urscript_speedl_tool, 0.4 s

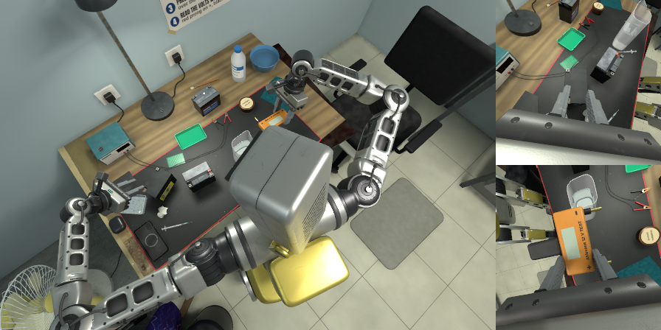R 123 764 469, -17 95 -24, -57 11 82, 51. L -392 829 224, 40 74 54, 81 0 -59, 30. Base. Camera 1019, 0 94 34, 100 0 0

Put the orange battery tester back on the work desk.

speedl(in_tool([-0.223, 0.029, 0.012, -0.05, 0.01, -0.05]), a=5) # right
rq_move(159) # right
speedl(in_tool([0.000, 0.000, 0.000, 0.00, 0.00, 0.00]), a=5) # left
rq_move(185) # left
set_base([0.000, 0.000, 0.000])
